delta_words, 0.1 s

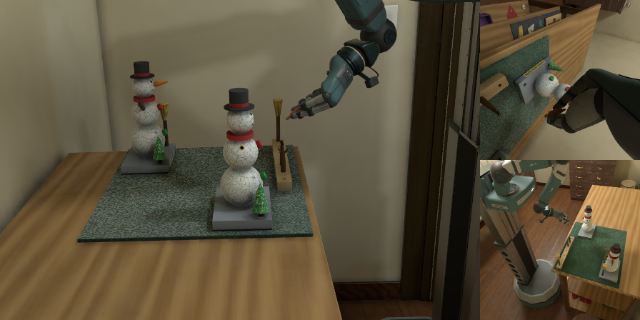R 109 336 1220, -82 53 22, -14 20 -97, 0, tips 15 36 124, 16 58 126, 7 44 63. Base. Camera 517, -1 34 94, 100 3 0

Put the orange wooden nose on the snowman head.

R left 7 up 10 near 40 tipaway 8 ccw 12 tipleft 8 close 1t501508498i501493498m500500500
